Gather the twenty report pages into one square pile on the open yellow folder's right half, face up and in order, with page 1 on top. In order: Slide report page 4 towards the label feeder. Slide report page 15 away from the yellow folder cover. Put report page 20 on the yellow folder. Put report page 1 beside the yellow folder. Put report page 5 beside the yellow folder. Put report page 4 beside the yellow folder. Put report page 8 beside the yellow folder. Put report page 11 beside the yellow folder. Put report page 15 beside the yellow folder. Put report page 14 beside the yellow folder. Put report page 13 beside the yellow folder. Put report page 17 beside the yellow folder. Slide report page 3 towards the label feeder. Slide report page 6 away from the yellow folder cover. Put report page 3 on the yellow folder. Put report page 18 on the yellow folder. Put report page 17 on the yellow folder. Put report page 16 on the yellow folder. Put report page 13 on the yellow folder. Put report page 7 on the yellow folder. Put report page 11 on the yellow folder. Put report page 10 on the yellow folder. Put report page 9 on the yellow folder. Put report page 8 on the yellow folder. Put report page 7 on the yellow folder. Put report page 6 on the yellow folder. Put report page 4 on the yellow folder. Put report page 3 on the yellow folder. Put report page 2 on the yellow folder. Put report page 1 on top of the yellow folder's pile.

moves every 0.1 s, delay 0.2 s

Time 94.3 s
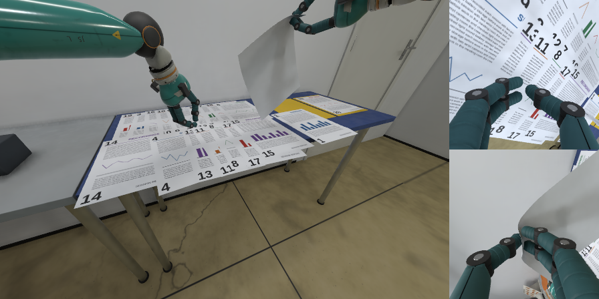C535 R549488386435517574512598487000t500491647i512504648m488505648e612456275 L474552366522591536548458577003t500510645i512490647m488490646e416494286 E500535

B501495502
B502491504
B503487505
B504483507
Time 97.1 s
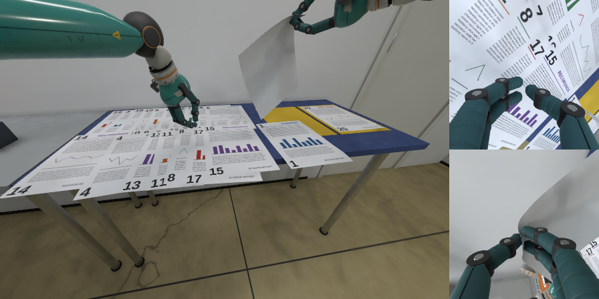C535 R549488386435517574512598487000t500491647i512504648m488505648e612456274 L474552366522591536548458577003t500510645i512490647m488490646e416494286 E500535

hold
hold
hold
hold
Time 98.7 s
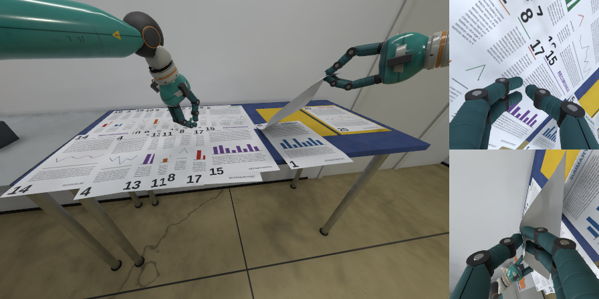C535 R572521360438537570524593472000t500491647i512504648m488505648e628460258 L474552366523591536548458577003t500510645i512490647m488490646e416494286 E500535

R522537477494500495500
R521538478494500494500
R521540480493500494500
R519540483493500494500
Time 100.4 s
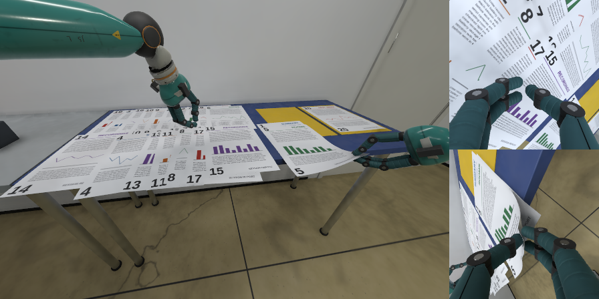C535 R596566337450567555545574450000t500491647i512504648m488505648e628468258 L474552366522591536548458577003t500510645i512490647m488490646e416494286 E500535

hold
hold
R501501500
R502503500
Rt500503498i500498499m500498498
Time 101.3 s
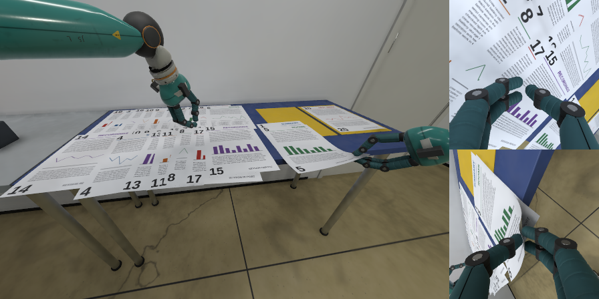C535 R596567337450567555545574450000t500490646i512506647m488507647e628469258 L474552366522591536548458577003t500510645i512490647m488490646e416494286 E500535

Rt500498500m500503500
Ri500501500
R502500498
R512498487501500500500
R523495475501500501500t500498500i500502500m500503500
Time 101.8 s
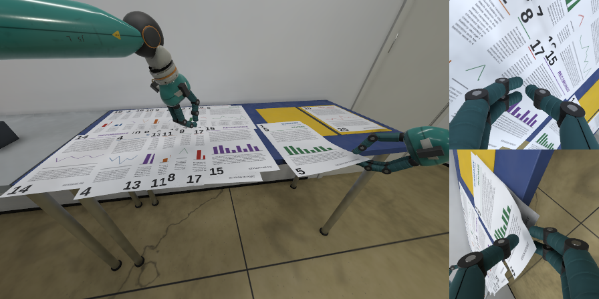C535 R596567337450567555545574450013t500484645i512515646m488514646e628469258 L474552366522591536548458577003t500510645i512490647m488490646e416494286 E500535

R527488471503500503500
R524482472505499504500m500502500
R522476475507498506500
R520474478508498507500i500501500
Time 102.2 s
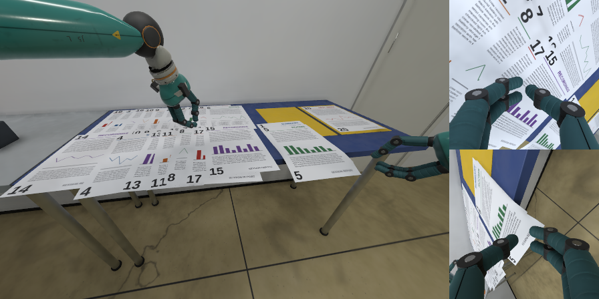C535 R605564328449565557543576452016t500483645i512516646m488516646e633466250 L474552366522591536548458577003t500510645i512490647m488490646e416494286 E500535

R512483487505499505500
R504494496502499502500
hold
hold
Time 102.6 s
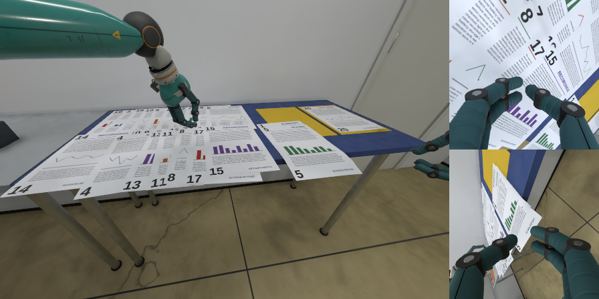C535 R612554319443555561538584460018t500482645i512517646m488517646e637462240 L474552366523591536548458577003t500510645i512490647m488490646e416494286 E500535

hold
hold
B500502499
B499507495
B498513491
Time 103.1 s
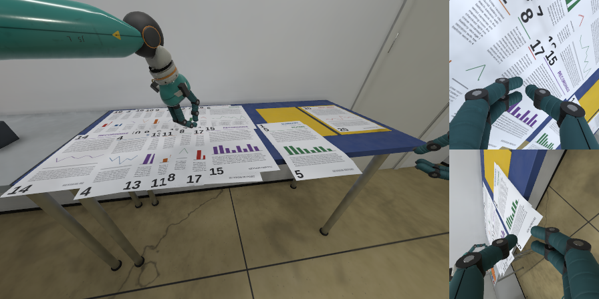C535 R613554319442554561537584461018t500482645i512517646m488517646e637462240 L474552366522591536548458577003t500510645i512490647m488490646e416494286 E500535

B497518487
B496523483
B495527479
B495530477
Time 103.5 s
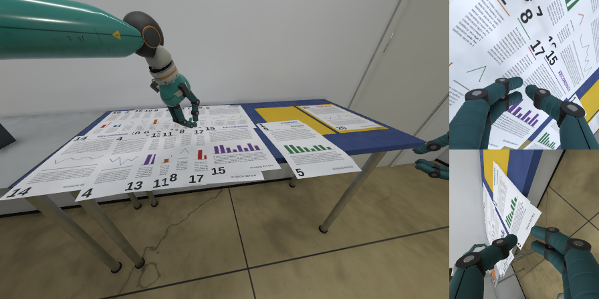C535 R612554319442554561537584461018t500482645i512517646m488517646e637462240 L474552366522591536548458577003t500510645i512490647m488490646e416494286 E500535

B495533475
B495535474
B495535474
B495535475
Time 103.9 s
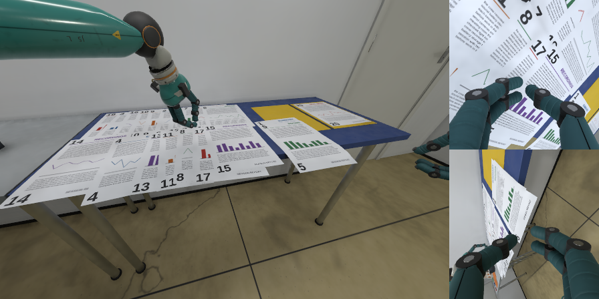C535 R612554319442554561537584461018t500482645i512517646m488517646e637462240 L474552366522591536548458577003t500510645i512490647m488490646e416494286 E500535

B495533476
B495530477
B495527479
B496523482
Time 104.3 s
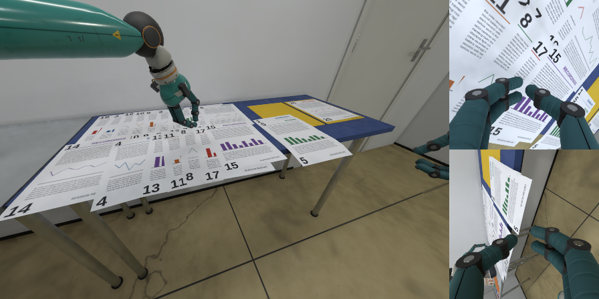C535 R613554319443554561538584461018t500482645i512517646m488517646e637462240 L474552366522591536548458577003t500510645i512490647m488490646e416494286 E500535

B497519486
B498513490
B499507495
hold
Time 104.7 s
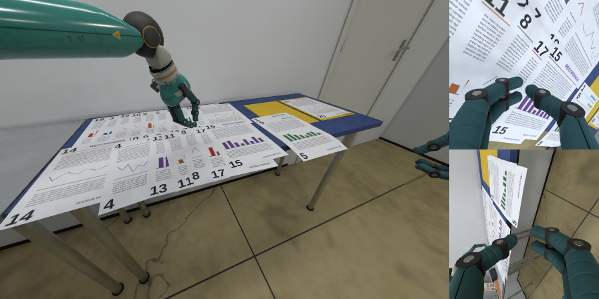C535 R613554319443554561538584461018t500482645i512517646m488517646e637462240 L474552366522591536548458577003t500510645i512490647m488490646e416494286 E500535

hold
hold
hold
hold
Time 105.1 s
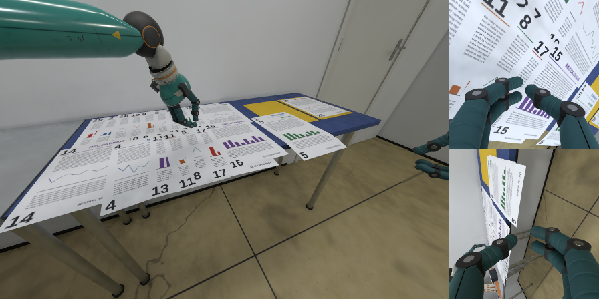C535 R613554319443554561537584461018t500482645i512517646m488517646e637462240 L474552366522591536548458577003t500510645i512490647m488490646e416494286 E500535

R479508498501498501500
R459516495502496503500
R452518494503496504500
R452517494503496503500
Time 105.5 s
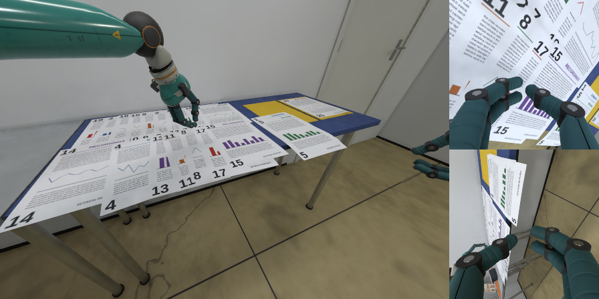C535 R609556319441554561538584462018t500482645i512517646m488517646e637463240 L474552366522591536548458577003t500510645i512490647m488490646e416494286 E500535

R453517494502496503500
R452518495502496503500
R452518495503496503500
R452518494503496503500
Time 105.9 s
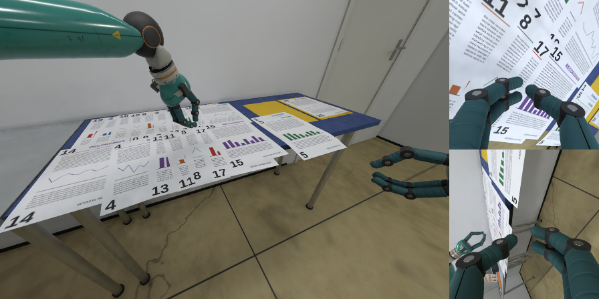C535 R587563316435548559535588467018t500482645i512517646m488517646e636471244 L474552366522591536548458577003t500510645i512490647m488490646e416494286 E500535

R453518494502496503500
R452518494502496504500
R452518494503496504500
R453518495503496503500
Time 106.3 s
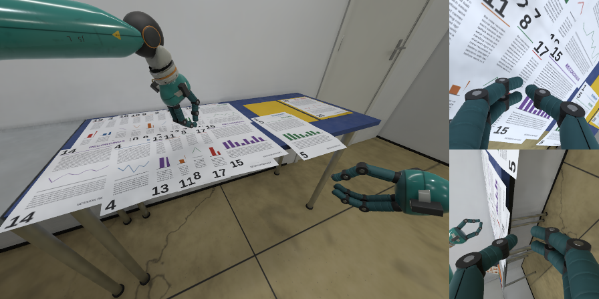C535 R566571313429543556533590473018t500482645i512517646m488517646e632483248 L474552366522591536548458577003t500510645i512490647m488490646e416494286 E500535

R452518495502496503500
R452518494502496503500 L500503499
R453518494503496503500 L501516496
R453518495503496503500 L502530493
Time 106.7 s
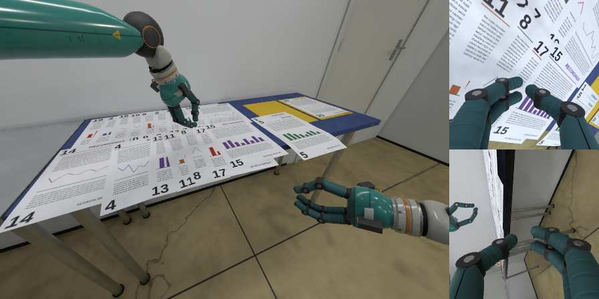C535 R544579311423536553529593478018t500482645i512517646m488517646e626498251 L474552366522591536548458577003t500510645i512490647m488490646e416494286 E500535

R452518494502496503500e471530511 L502537494
R452517495502496503500 L501534496
R452517499502496503500 L501526497
R455516503502497502500 L500515500
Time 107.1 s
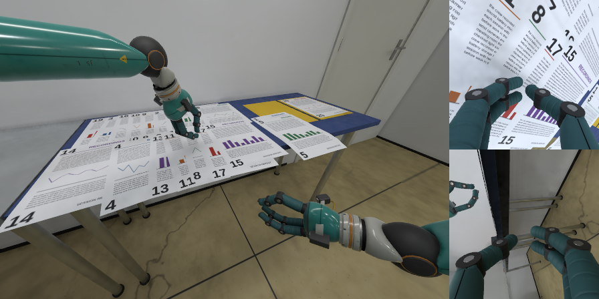C535 R523587308418530549526595484018t500482645i512517646m488517646e614513255 L474563364522591536548458577003t500510645i512490647m488490646e417499284 E500535

R458514513 L499507501
R459512523 L500504500
R465507530500500500500
R471503533
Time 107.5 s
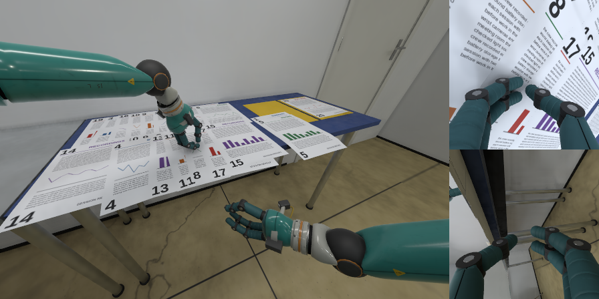C535 R502593310415526546523597488018t500482645i512517646m488517646e598523260 L475570364522591536548458577003t500510645i512491646m488491646e419503283 E500535

R475501534
R478496532 Li500498501
R487478521 Lm500498501
R496461508
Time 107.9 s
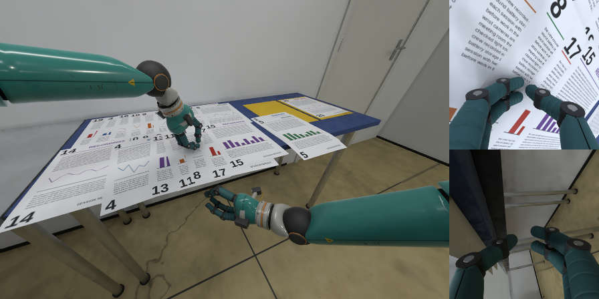C535 R488595324415525546522597488018t500482645i512517646m488517646e579525268 L475571364522591536548458577002t500510645i512492646m488492646e419503283 E500535

R501454501 Li500497501
R500457499 Li500497502
R496473497 Lm500497502
R492488495 Li500497502
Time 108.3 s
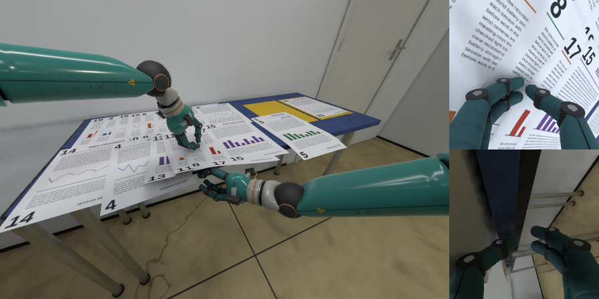C535 R485581329415526546523597488018t500482645i512517646m488517646e585519272 L475571364522591536548458577002t500510645i512492646m488492646e419503283 E500535

R488497491 Li500496501
R484500489
R484502489
R487501491 Li500496502m500496501
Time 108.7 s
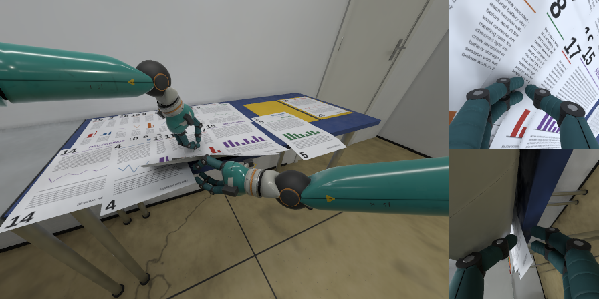C535 R482573327415526546523597488018t500482645i512517646m488517646e588521268 L475571364522591536548458577002t500510645i512492646m488491647e419503283 E500535

R493501495
Li500496502
hold
Li500496502
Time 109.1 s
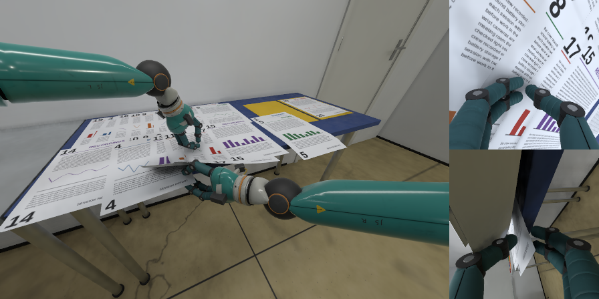C535 R476574323415526546523597488018t500482645i512517646m488517646e586527263 L475571364522591536548458577002t500510645i512491646m488491647e419503283 E500535

Rt500504500i500496500m500496500 L499501499
Rt500505500m500495500 L496496498i500495502
Rt500505500i500495500 L490490495
R500499500t500505500i500495500m500495500 L474487490500499500500i500497500m500499500
Rt500505500i500495500m500495500 L459488484500497500500i500502499m500502499
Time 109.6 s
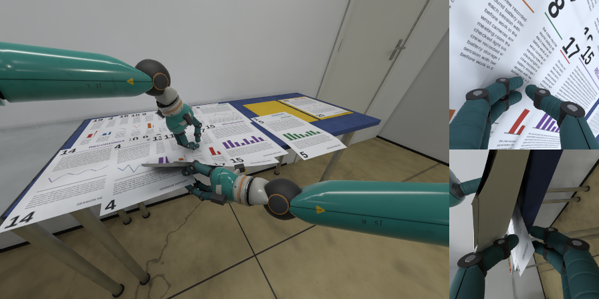C535 R476574323415526546523597488013t500485645i512515646m488514647e586527263 L474570363522591536548458577004t500510645i512489648m488489647e418502283 E500535

Rt500505500i500495500m500495500 L452491481500497500500i500503498
Rt500505500i500495500m500495500 L452491481500497499500i500503499
Rt500505500i500495500m500495500 L453493481499497499500
Rt500505500i500495500m500495500 L453496481499497500500m500501500
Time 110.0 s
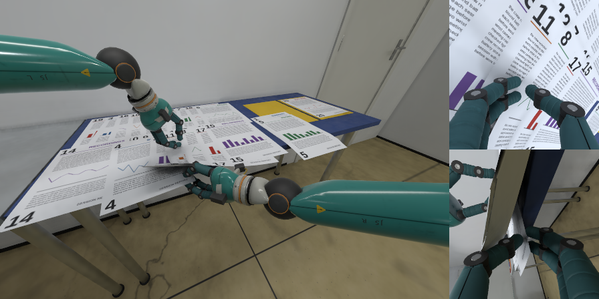C535 R476574323415526546523597488001t500491645i512509647m488509647e586527263 L458565357521591537546458578005t500510645i512488647m488489647e402500277 E500535

Rt500507499i500494499m500494499 L452498481500498500500
Rt500502499i500493499m500493499 L452500481500498500500
Rt500507497i500495498m500494498 L452503482500497500500
Ri500494498 L453506482499497500500
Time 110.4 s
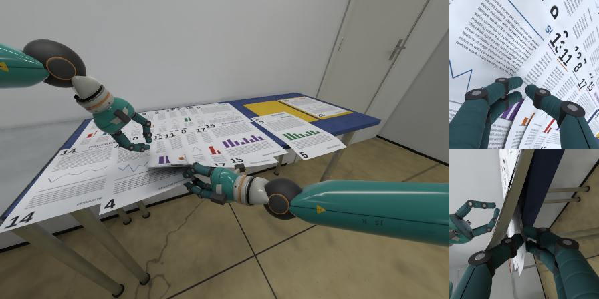C535 R476574323415526546523597488000t500492647i512507648m488507648e586527263 L437562348520591538542457580003t500510645i512490647m488490647e385496265 E500535

L453507481499497500500
L452508481500497500500
Rt500508497 L452510481500497500500
L455512483500497500500
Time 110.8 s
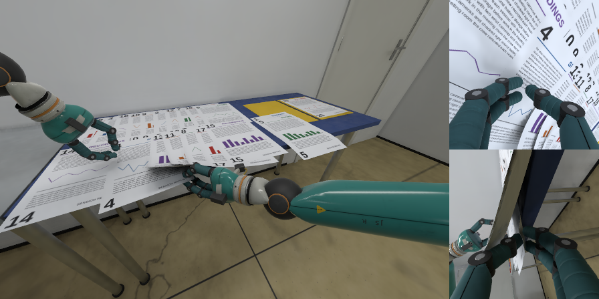C535 R476574323415526546523597488000t500492647i512506648m488506648e586527263 L416564340518591538539458582003t500510645i512490647m488490647e374491253 E500535

L470514489
L483514493
L485509492
L480504487
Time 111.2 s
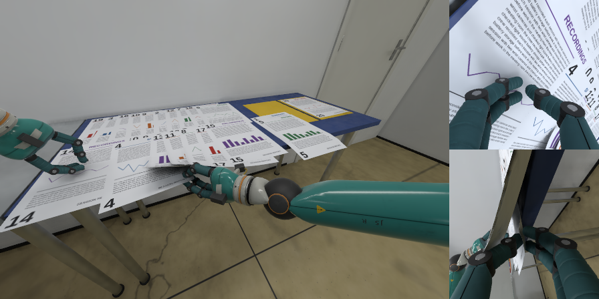C535 R476574323415526546523597488000t500492647i512506648m488506648e586527263 L398569333517591539536458583003t500510645i512490647m488491647e369489244 E500535

L477503484m500498501
L477502484500499500500m500497501
L477502485i500496502
L479501486i500495502m500496502
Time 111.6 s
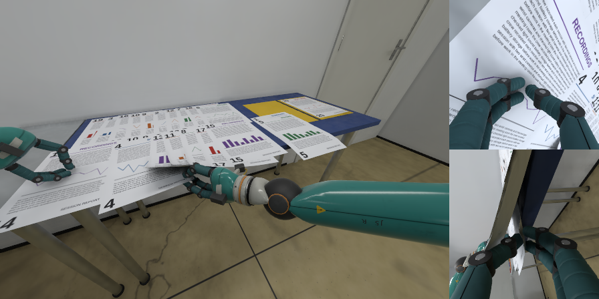C535 R476574323415526546523597488000t500492647i512506648m488506648e586527263 L389571328517590539536457583000t500510645i512493645m488493646e366487239 E500535

L491496493499500500500m500495502
L507490501i500495502
L525488511500501500500i500498501m500498501
L538489517500502500500i500501500m500501500
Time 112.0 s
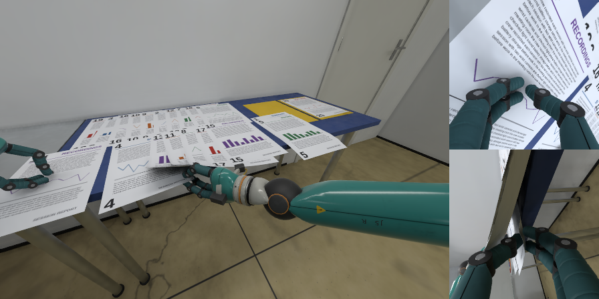C535 R476574323415526546523597488000t500492647i512506648m488506648e586527263 L382570323516591539535458584003t500510645i512491647m488491647e364483234 E500535

L544492519500503500500i500502499m500502499
L545492519
L544493519500502500500
L545494519500503500500
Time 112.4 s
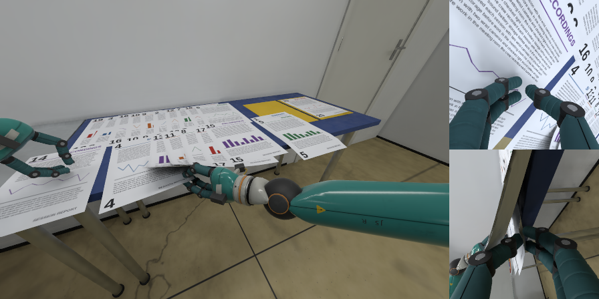C535 R476574323415526546523597488000t500492647i512506648m488506648e586527263 L397565330517590539537457583004t500510645i512489647m488489647e366485240 E500535

L544496519499503500500e518510528
L544497519500502500500
L544498519500502500500
L544500519500502500500
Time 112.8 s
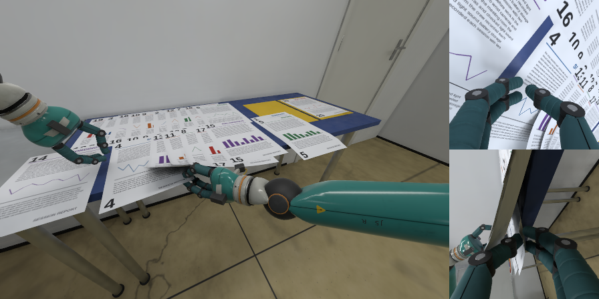C535 R476574323415526546523597488000t500492647i512506648m488506648e586527263 L416563338519591538540458581003t500510645i512490647m488490647e373490252 E500535

L543500519500502500500
L545502519500503500500
L545504519500503500500
L544505519500502500500
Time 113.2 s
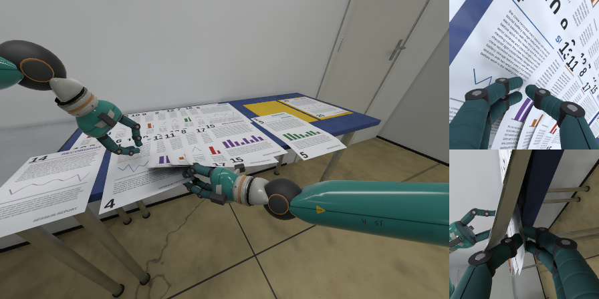C535 R476574323415526546523597488000t500492647i512506648m488506648e586527263 L436563347520591537542458580003t500510645i512490647m488490647e384496264 E500535

L544506519501502500500
L544507520501502500500
L544507520500502500500
L542508519500502500500
